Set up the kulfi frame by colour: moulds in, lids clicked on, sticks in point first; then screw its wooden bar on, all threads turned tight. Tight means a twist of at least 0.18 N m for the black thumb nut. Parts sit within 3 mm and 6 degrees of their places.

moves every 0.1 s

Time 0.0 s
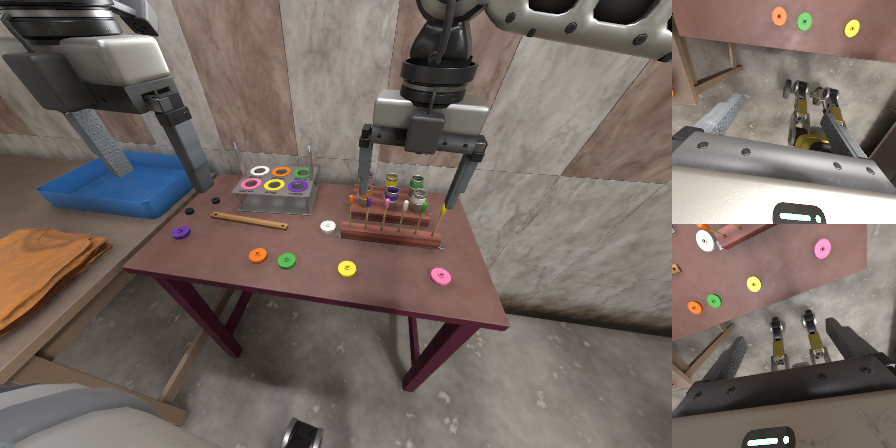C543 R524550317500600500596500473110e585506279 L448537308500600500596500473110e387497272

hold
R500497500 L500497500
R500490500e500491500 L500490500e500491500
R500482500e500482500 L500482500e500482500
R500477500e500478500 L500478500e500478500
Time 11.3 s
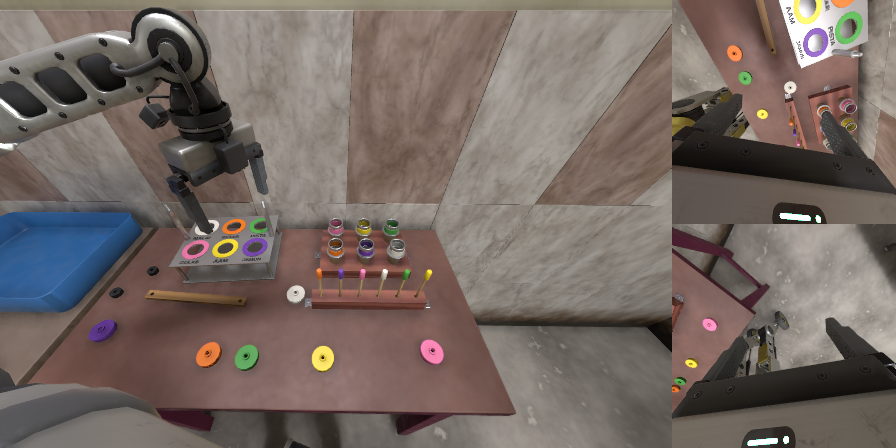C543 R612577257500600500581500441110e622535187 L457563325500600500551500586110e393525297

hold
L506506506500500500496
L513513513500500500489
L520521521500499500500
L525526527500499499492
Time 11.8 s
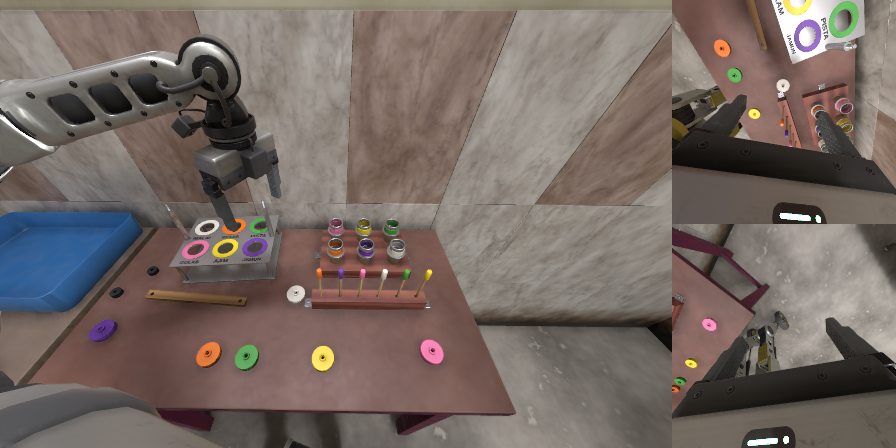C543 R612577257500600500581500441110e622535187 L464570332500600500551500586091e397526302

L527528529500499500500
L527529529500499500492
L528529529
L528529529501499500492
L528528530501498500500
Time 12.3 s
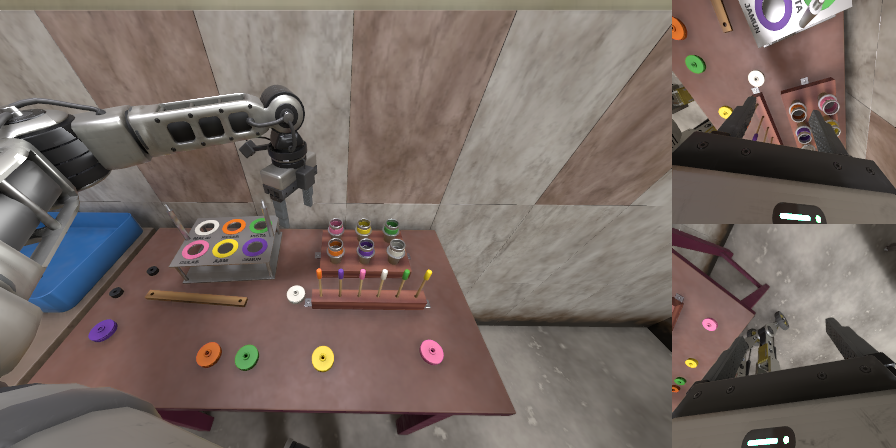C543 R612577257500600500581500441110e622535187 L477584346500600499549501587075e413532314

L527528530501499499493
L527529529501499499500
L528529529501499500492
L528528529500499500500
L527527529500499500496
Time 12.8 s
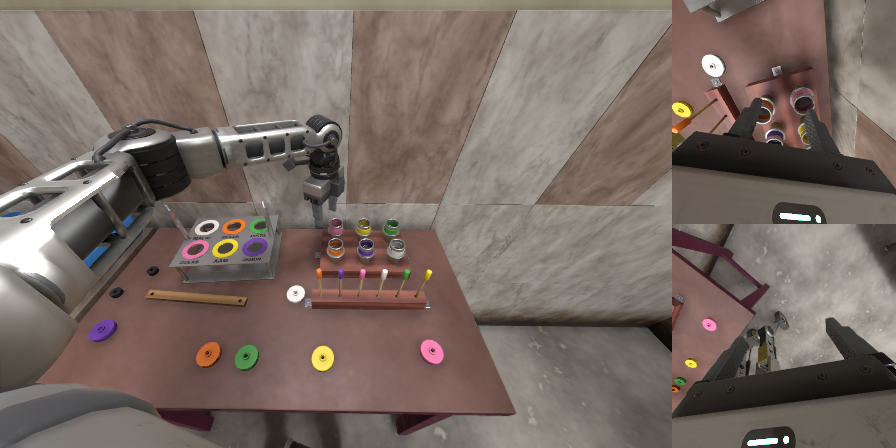C543 R612577257500600500581500441110e622535187 L492600363500600499547501588060e435539320

L521522523501499500500
L515515516
L508508509
hold
hold
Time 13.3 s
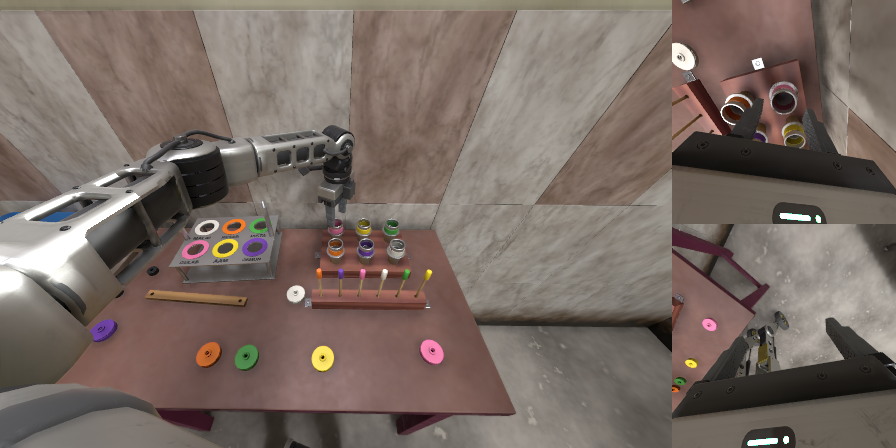C543 R612577257500600500581500441110e622535187 L499607370500600500547500588056e448543321

hold
hold
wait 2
L499510500
L499520500
L499524500
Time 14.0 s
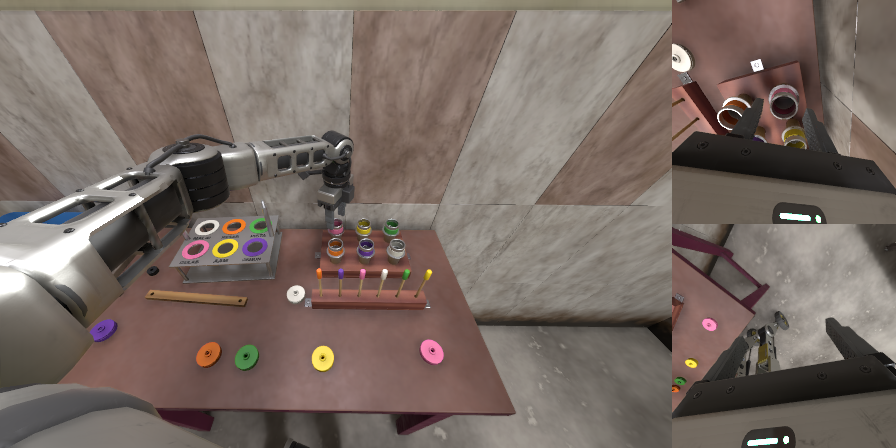C543 R612577257500600500581500441110e622535187 L499612370500600500546500589056e448545321

L500520500
L500512500
hold
hold
L500500500500500499473
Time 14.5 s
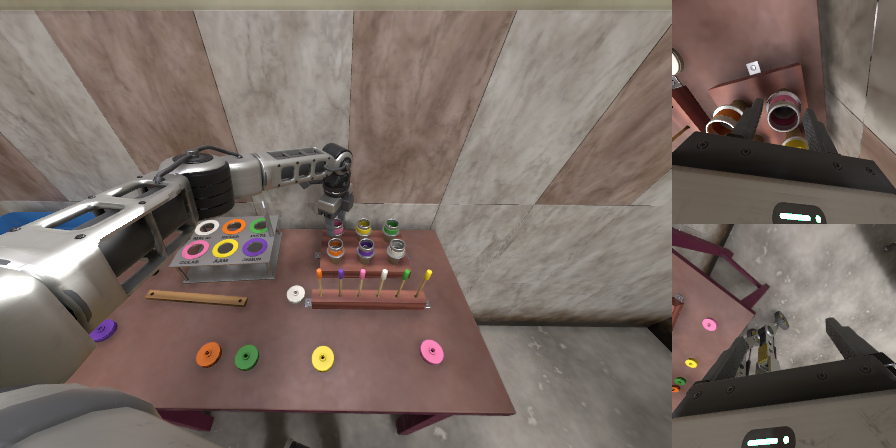C543 R612577257500600500581500441110e622535187 L499617370500600500547500588056e449548320

hold
hold
hold
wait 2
L500488500
L499476499
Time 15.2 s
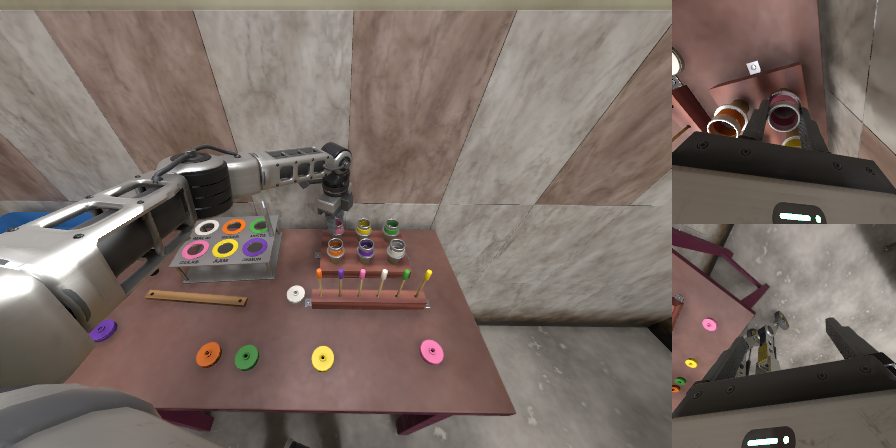C543 R612577257500600500581500441110e622535187 L499615370501600500547500588040e448547320

L492466496500499500500
L483462491500497500500
L471470484500495500500e458480498
L461482478499495500500e451488493
L457489475499494500500e449494488
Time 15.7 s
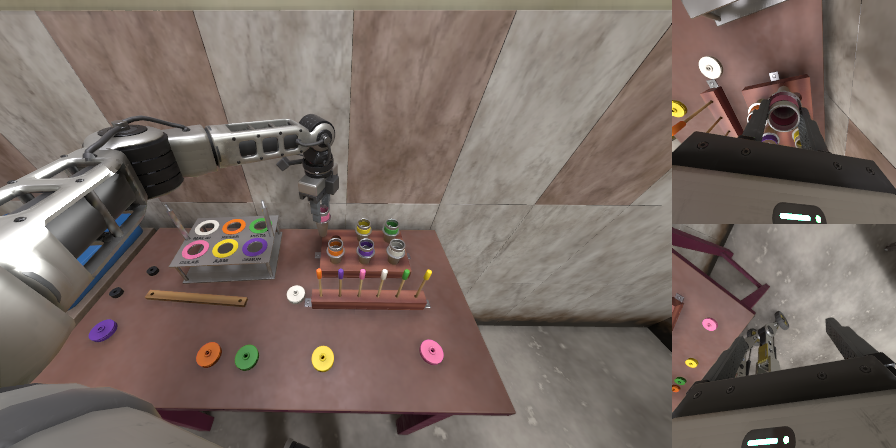C543 R612577257500600500581500441110e622535187 L487599363501600501541499591040e429538319

L456492475499494501500e451494484
L455493476499494501500
L454493478499493500500
L453494481500493500500
L452495484500494500500
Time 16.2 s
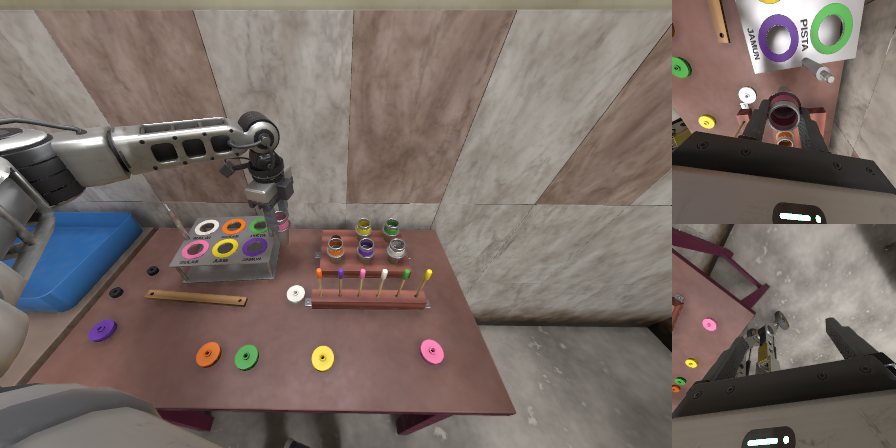C543 R612576257500600500581500441110e622535187 L462595351500600501529499596040e404535308

L451496488499494500500
L450498492499493500500
L450500496500493501500
L450500499500494501500
L449501502499494500500
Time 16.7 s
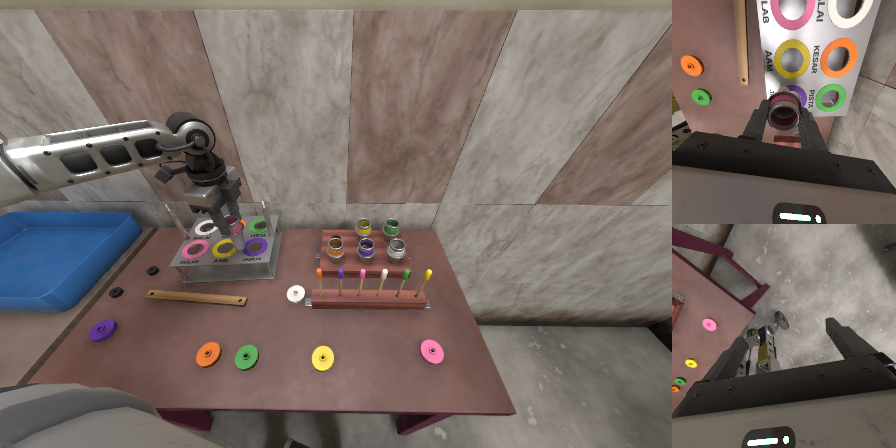C543 R612576257500600500581500441110e622535187 L434594347500600500517500598040e387534292

L449502504500494500500
L450501505500494500500
L452501504500494500500
L461501503500495501500
L472501503500496501500
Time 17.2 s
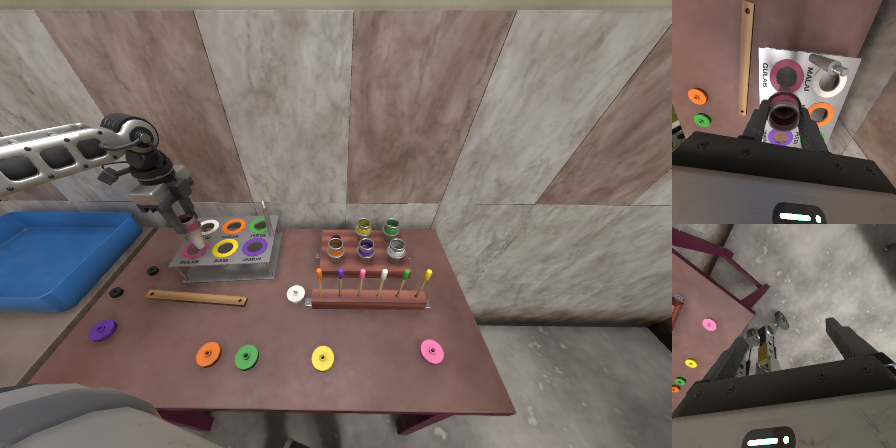C543 R612576257500600500581500441110e622535187 L408594348501600500506500600040e381534282

L485501502
hold
hold
hold
hold
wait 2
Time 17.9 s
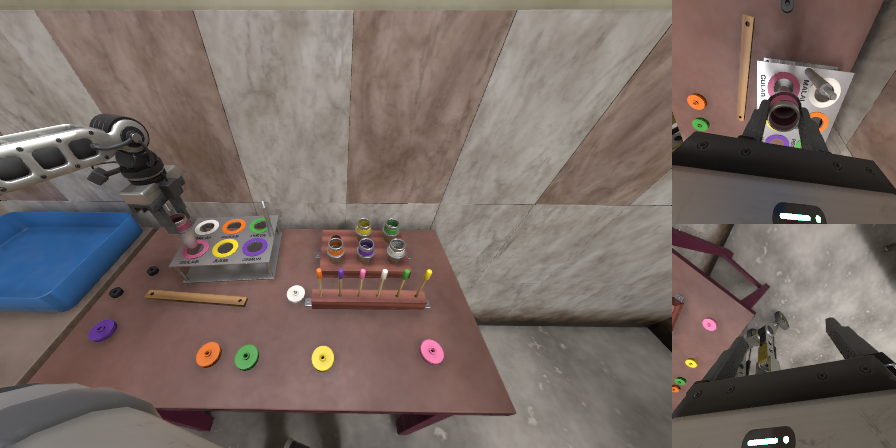C543 R612576257500600500581500441110e622535187 L404595349500600500504500600040e381534281

L500507500
L500517500
L500527500
L500533500
L500531499
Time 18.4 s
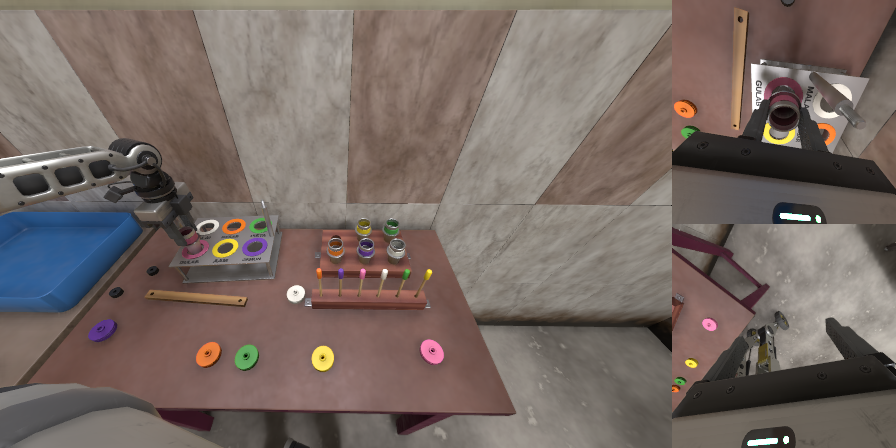C543 R612576257500600500581500441110e622535187 L404607349500600500505500600040e381536282

L500525499
L501517500e502501504
L501511500e501498502
L500505500
hold
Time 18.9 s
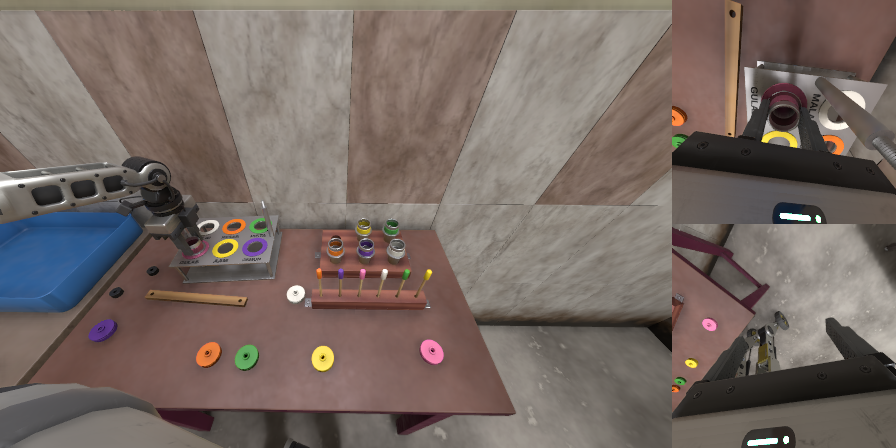C543 R612577257500600500581500441110e622535187 L404615349500600500504500600040e382537284

L500501500
hold
L500501500500500500512
hold
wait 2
L500497500
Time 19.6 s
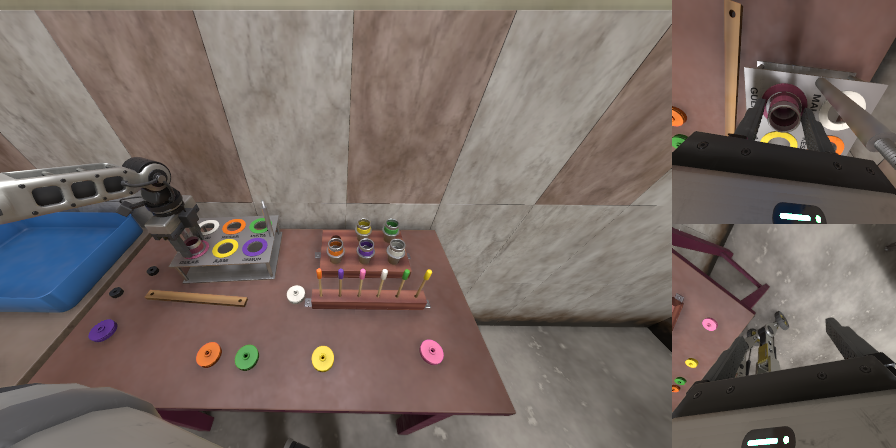C543 R612577257500600500581500441110e622535187 L404615349500600500504500600052e382537284

L500487500
L502476500
L512468498
L525466496
L539480494
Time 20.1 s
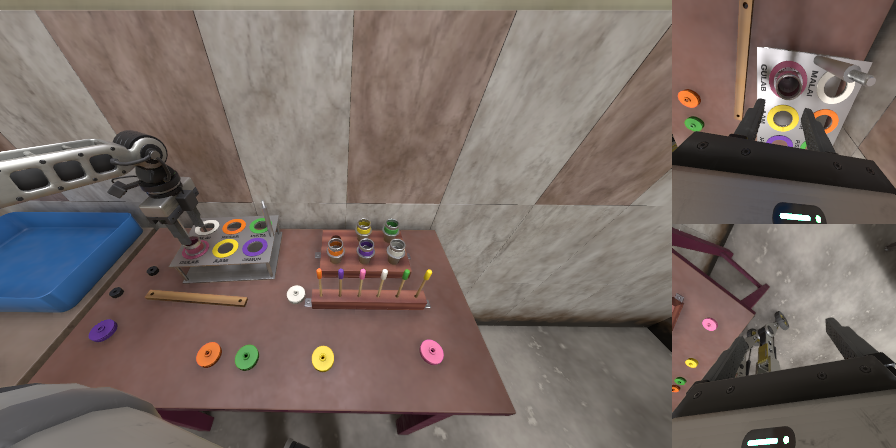C543 R612577257500600500581500441110e622535187 L410602348500600500504500600052e381535282

L548496493
L552503493
L553505492500500500503
L553505493e518500525
L553505495e522501527
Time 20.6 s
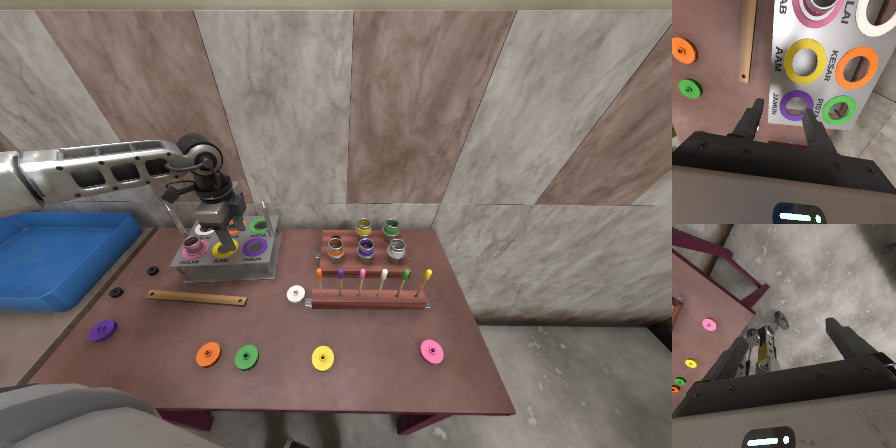C543 R612577257500600500581500441110e622535187 L441602344500600500504500600055e388536293

L553504498
L553505500
L553504502
L553504504
L553504506
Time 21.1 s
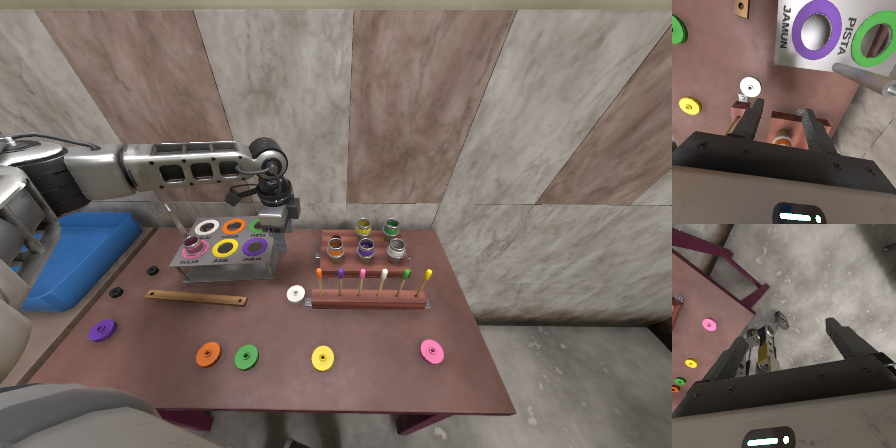C543 R612576257500600500581500441110e622535187 L471604345500600500504500600055e406539309

L552505508
L552505508
L550504508
L541503507e538500511
L530502505
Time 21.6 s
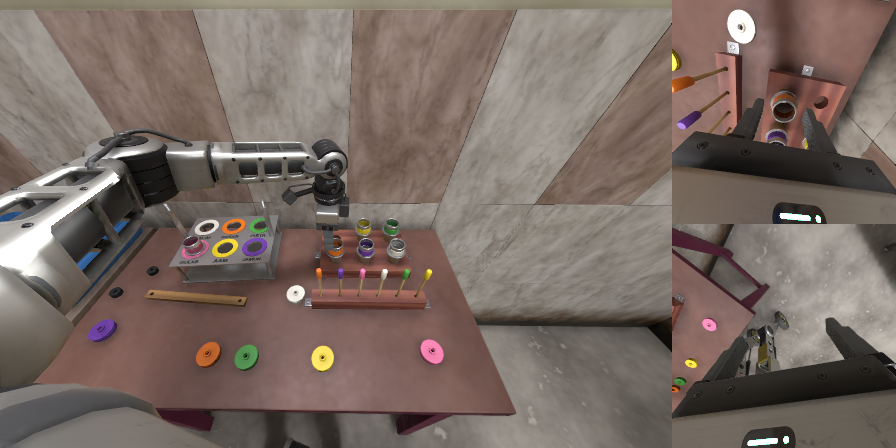C543 R612576257500600500581500441110e622535187 L495607349499600500504500600055e430541319

L516501503
hold
hold
hold
hold
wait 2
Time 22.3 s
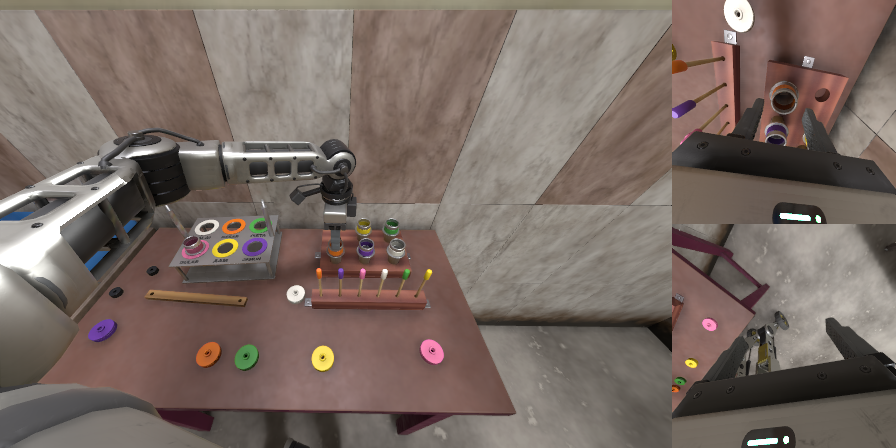C543 R612576257500600500581500441110e622535187 L499607350500600500504500600055e434541320

L499510500
L499520500
L499523500499500500500
L500520500
L500511500
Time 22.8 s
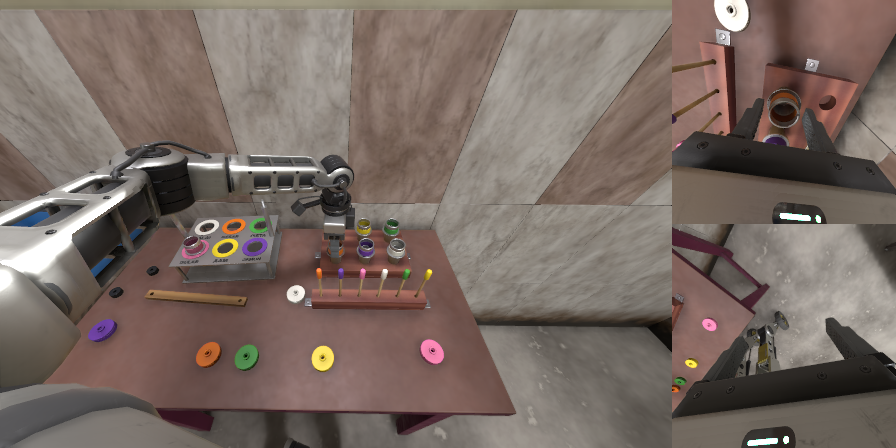C543 R612576257500600500581500441110e622535187 L499615350500600499504501600055e435545319

L500503500
hold
L500500500500500500474
hold
hold
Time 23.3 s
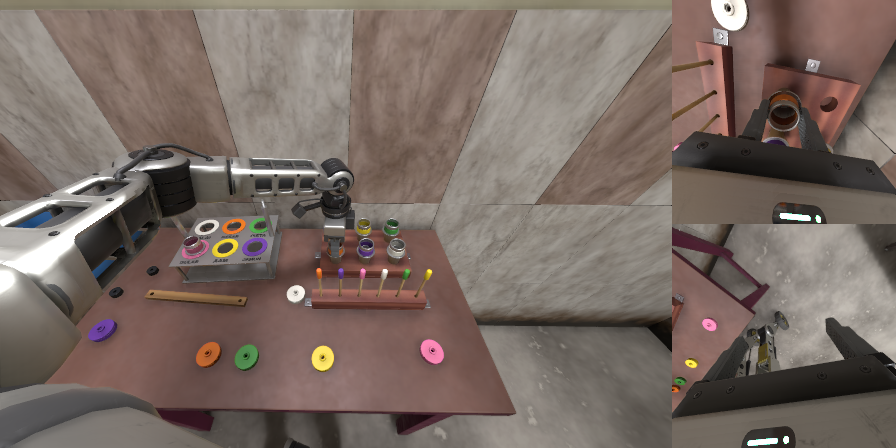C543 R612576257500600500581500441110e622535187 L499617350500600499504501600040e435546319

hold
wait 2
L500489500
L499476499
L494464496
L487459492
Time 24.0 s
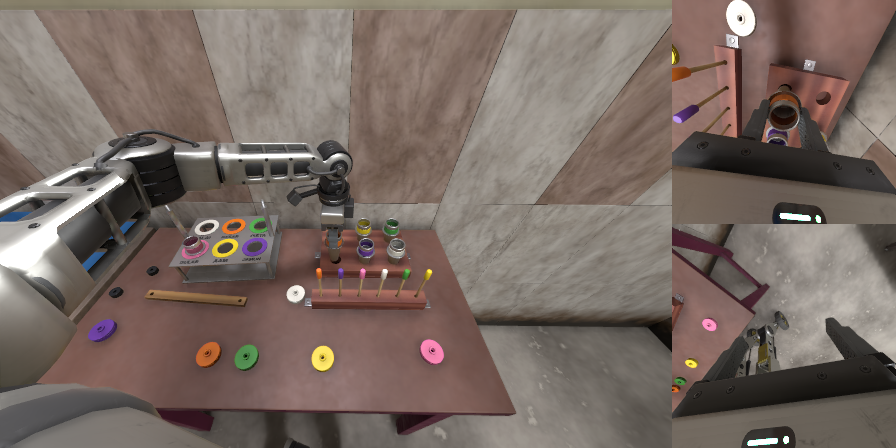C543 R612576257500600500581500441110e622535187 L497605348500600500504500600040e433542320

L474467486500500500500
L462479482
L454487487
L451490495
L450492502
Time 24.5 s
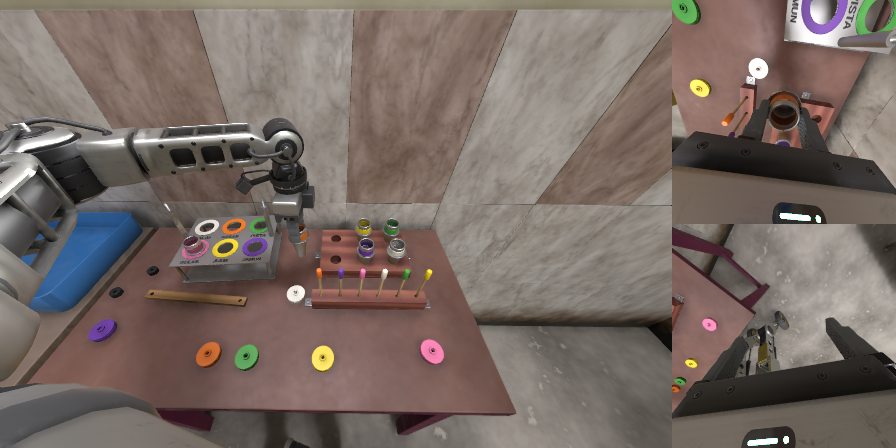C543 R612576257500600500581500441110e622535187 L477595342500600500504500600040e411536312

L450494507
L451495512
L452496515
L453497518e481495484
L454499522
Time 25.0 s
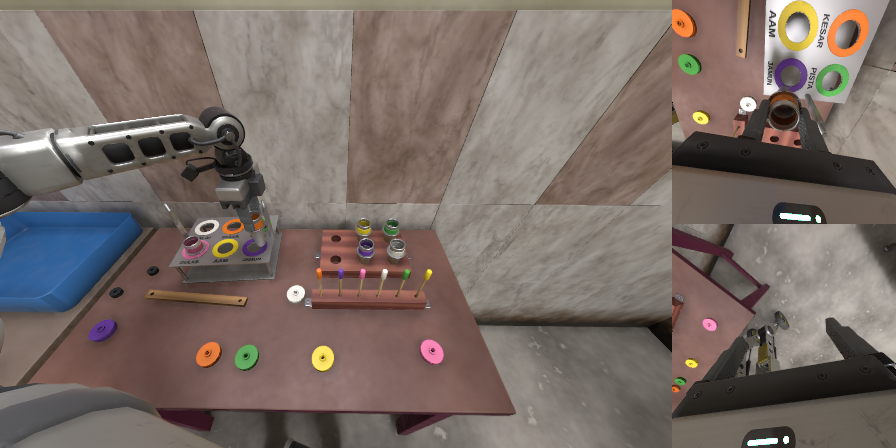C543 R612577257500600500581500441110e622536187 L447593350500600499505501600040e396534301

L456500526
L459502529
L462503533
L466504534
L474504529
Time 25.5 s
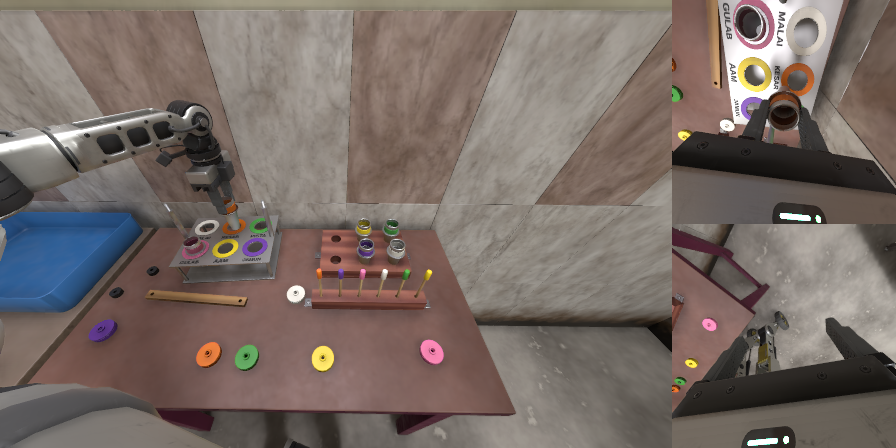C543 R612577257500600500581500441110e622535187 L427594365501600499504501600040e396535301

L483503522
L492502513
hold
hold
hold
hold
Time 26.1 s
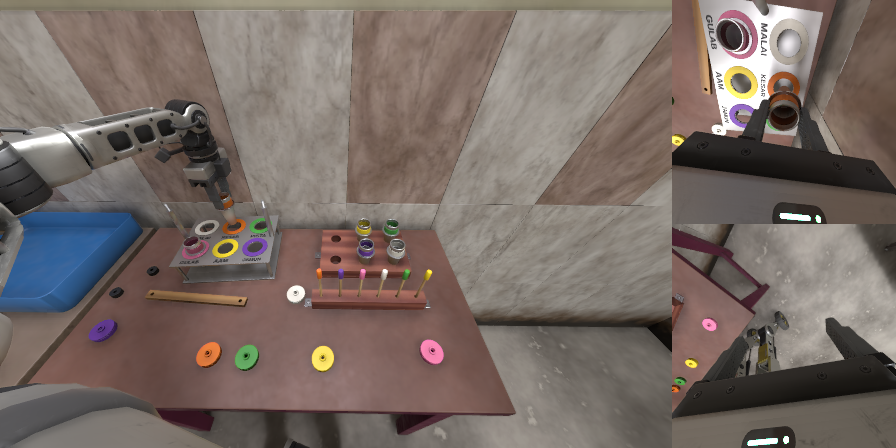C543 R612577257500600500581500441110e622535187 L422595372500600500505500600040e399535304

hold
hold
L500508500
L500517499
L500527499
L500532500
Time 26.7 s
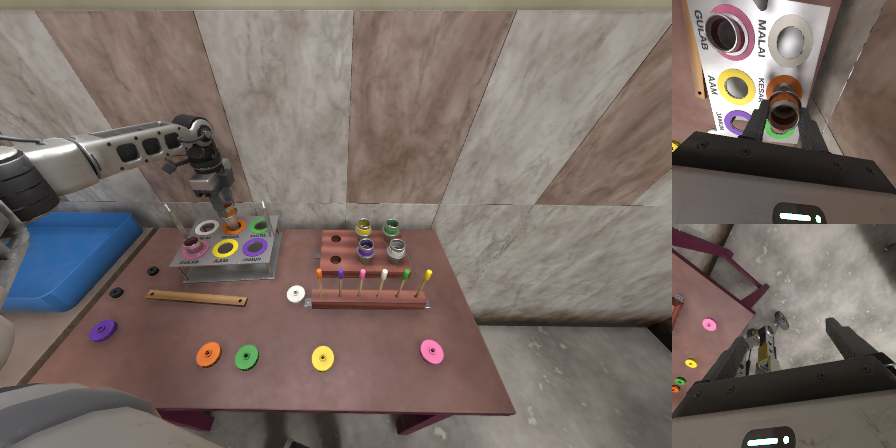C543 R612577257500600500581500441110e622535187 L422604371500600499504501600040e399538304

L500530500
L500525500501500500500
L500518500
L500511500
L500505500
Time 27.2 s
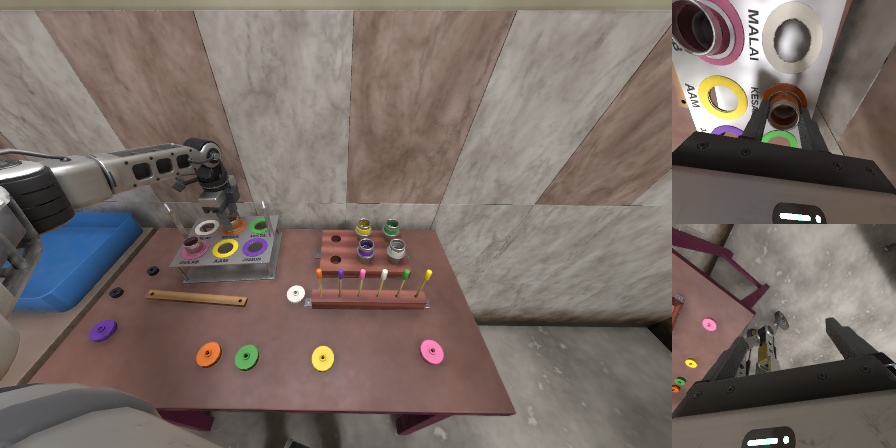C543 R612577257500600500581500441110e622535187 L422614371500600500505500600040e401542305

hold
L501501500
hold
L500501500500500500512
hold
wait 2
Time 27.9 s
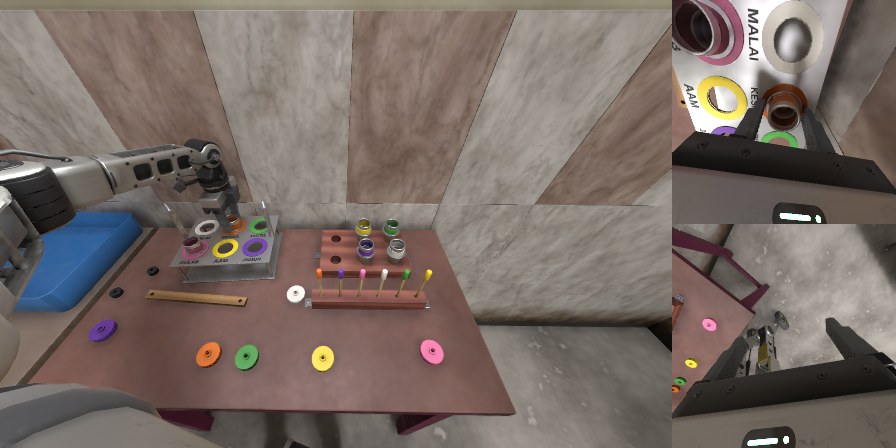C543 R612577257500600500581500441110e622535187 L422615371500600500505500600052e401543305

L500498500
L500489500
L501477500
L506467497e495484498
L514463493500500499500
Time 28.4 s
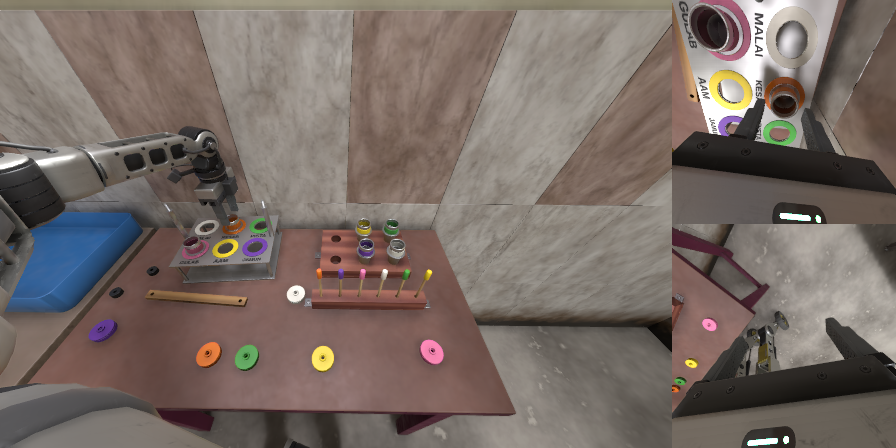C543 R612577257500600500581500441110e622535187 L423608371500600500504500600052e399539304

L528477488500499498500
L541495484499499498500
L548504486499499498500
L550505490500499497500
L550504494500499497500
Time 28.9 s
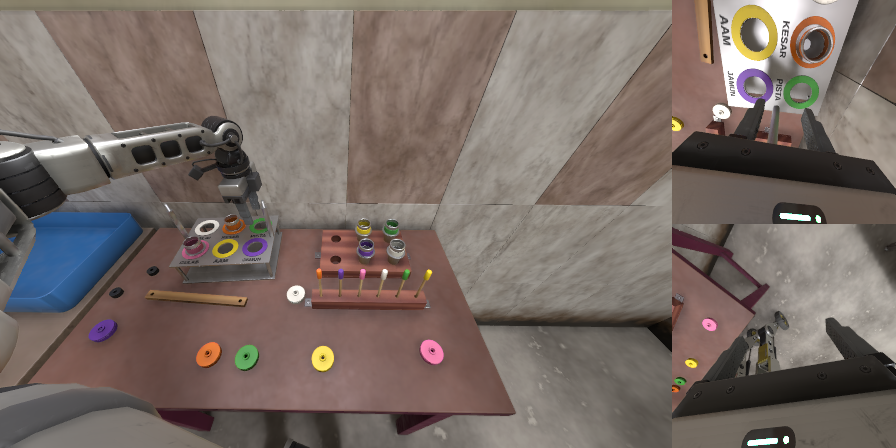C543 R612577257500600500581500441110e622535187 L445601364504600500503500600052e401537306

L550504496500498497503
L551504498500498497500
L550505499500499497500
L550505499500499497500
L550504500500499497500e533501515
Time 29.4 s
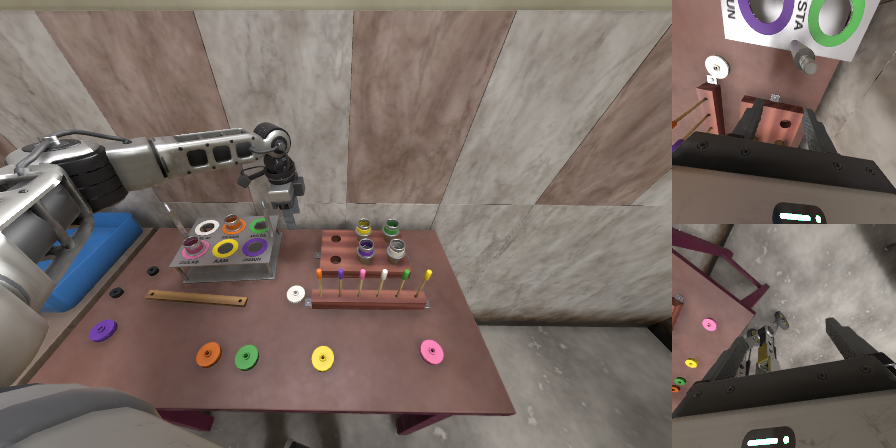C543 R612577257500600500581500441110e622535187 L474603363509600500500500600055e416540314

L550504502500499497500
L550504503500499497500
L550504505500499497500
L550504507500499497500
L549504509500498497500
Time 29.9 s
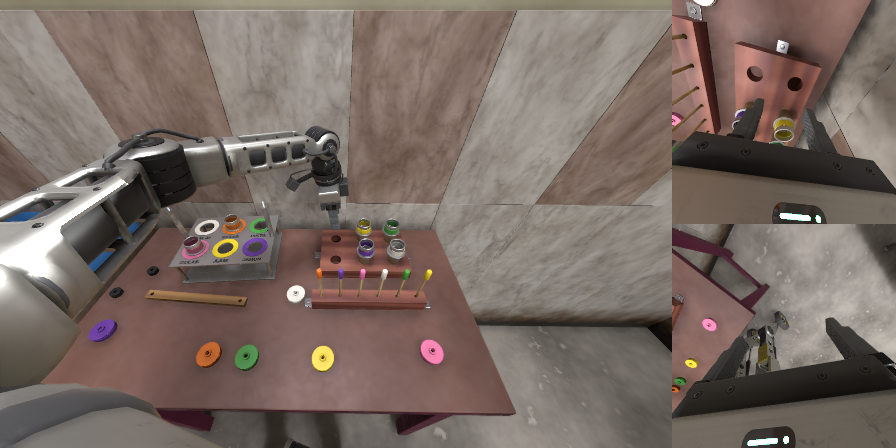C543 R612577257500600500581500441110e622535187 L499605365514599500498500600055e438542320

L546504510
L537503509501499498500
L527502507
L514501504
hold
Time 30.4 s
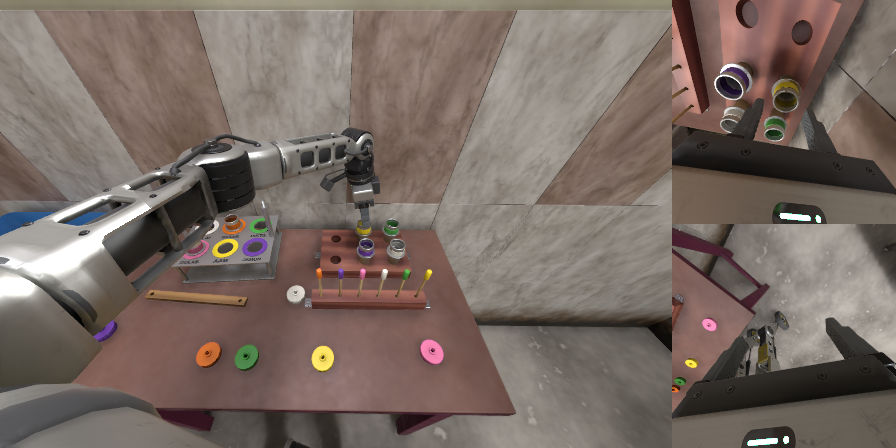C543 R612577257500600500581500441110e622535187 L519607370517599500496500600055e458544320

L500500501
hold
hold
hold
hold
L499510500
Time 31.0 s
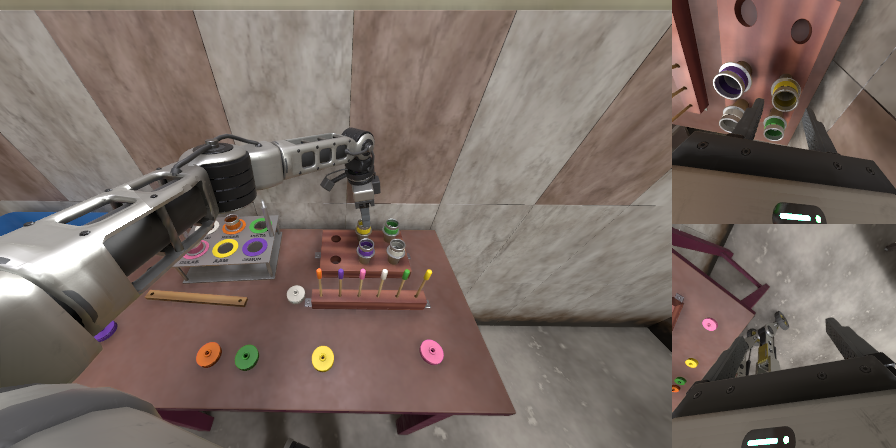C543 R612577257500600500581500441110e622535187 L519607370517598501496500600055e458544320

L499520501
L500523501
L500519500
L500512500
L500504500
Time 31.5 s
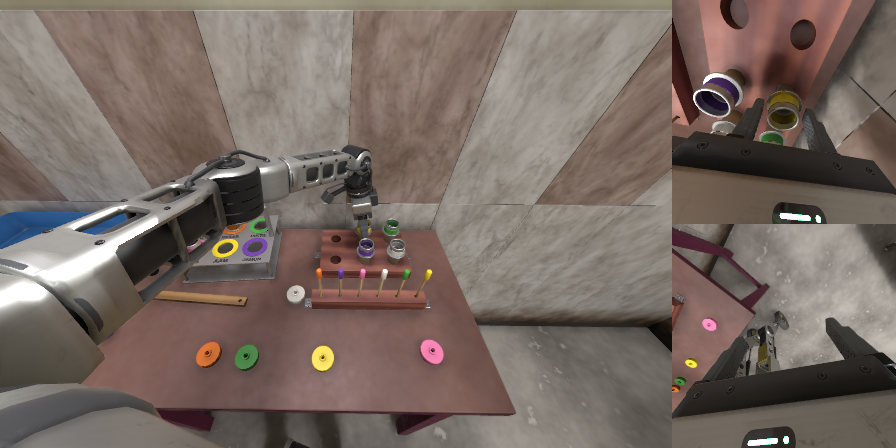C543 R612577257500600500581500441110e622535187 L519617370517599501496500600055e461549319

hold
L500500500500500500474
hold
hold
hold
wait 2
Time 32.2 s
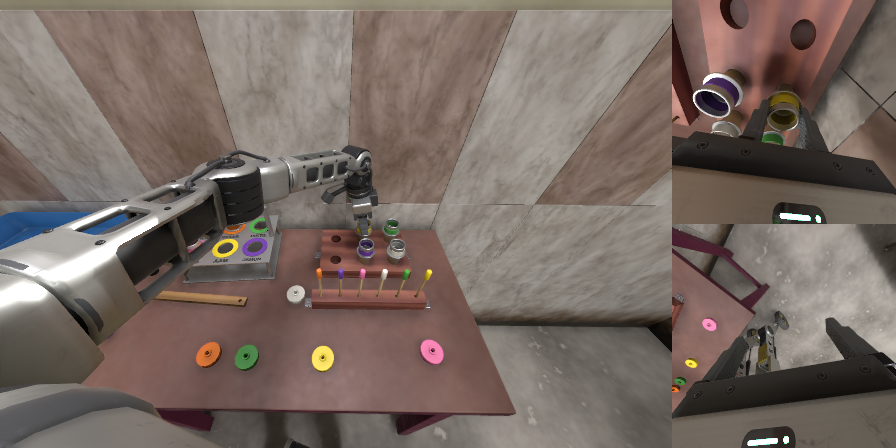C543 R612577257500600500581500441110e622535187 L519617370517599501496500600040e461549319

L500488500
L498475499
L491465495500499499500
L481462490500498499500
L469470484500497500500
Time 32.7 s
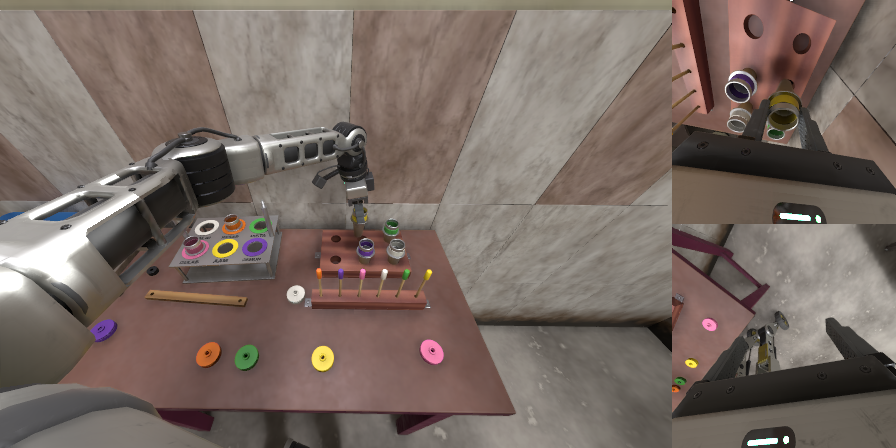C543 R612577257500600500581500441110e622535187 L513601367518598502494499600040e450542321

L460482479499497500500
L455490476499497500500
L454491476499496500500
L454492476499496500500
L453493478499496500500
